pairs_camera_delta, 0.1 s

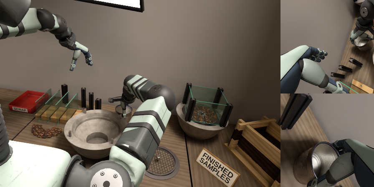R -86 93 1024, -10 88 47, -15 -48 86, 81, tips 13 -9 102, 18 88 103, 3 85 105, -10 83 102. L -252 -118 855, -12 87 48, -58 33 -74, 81, tips 13 10 103, 18 -89 104, 3 -89 105, -11 -90 102. Base. Camera 1490, 11 -87 -47

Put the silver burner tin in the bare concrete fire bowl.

R: position x=+3 y=-28 z=-14 rotation rx=+0.2 ry=+0.0 rz=+0.1 grip=-12 thumb thumb_x=+0 thumb_y=+16 thumb_z=+3 index index_x=+0 index_y=-9 index_z=+3 middle middle_x=+0 middle_y=-12 middle_z=+0 ring ring_x=+0 ring_y=+0 ring_z=+0 | L: position x=+0 y=+0 z=+0 | base forward=+0 left=+0 turn_left=+0.0
